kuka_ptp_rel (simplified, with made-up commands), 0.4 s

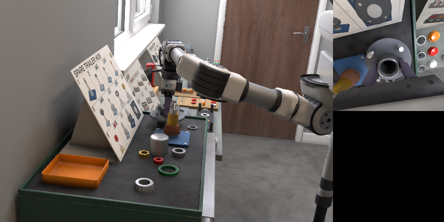R joints -24 106 88 97 74 90 -73, 708 -224 57, 0 0 -100, 1 -100 0, 56. Torso joints 648. Base. Camera 582 1265 567, 8 -94 -33, -99 -11 7

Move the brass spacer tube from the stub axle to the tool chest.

PTP_REL {A1 0.03, A2 -0.05, A3 0.06, A4 -0.02, A5 0.05, A6 -0.04, A7 0.01}
GRIP(71.8)
